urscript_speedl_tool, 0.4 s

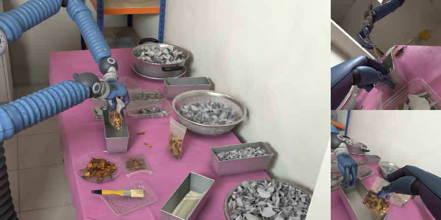R -141 772 1399, 2 90 44, 81 -28 52, 0, tips 14 33 144, 25 44 144, 7 47 145, -10 43 138. L -174 904 1564, 13 88 -47, -22 48 85, 1, tips 15 -34 144, 23 -48 142, 6 -50 141, -9 -36 58. Camera 955, 3 49 87, 100 -6 0

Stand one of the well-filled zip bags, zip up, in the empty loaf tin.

speedl(in_tool([-0.044, -0.043, 0.122, -0.02, -0.02, 0.05]), a=5) # right
rq_move(255) # right
set_thumb([0.000, 0.000, 0.000]) # right
set_index([0.000, 0.000, 0.000]) # right
set_middle([0.000, 0.000, 0.000]) # right
set_ring([0.000, 0.000, 0.000]) # right
speedl(in_tool([0.000, 0.000, 0.000, 0.00, 0.00, 0.00]), a=5) # left
rq_move(255) # left
set_thumb([0.000, 0.000, 0.000]) # left
set_index([0.000, 0.000, 0.000]) # left
set_middle([0.000, 0.000, 0.000]) # left
set_ring([0.000, 0.000, 0.000]) # left
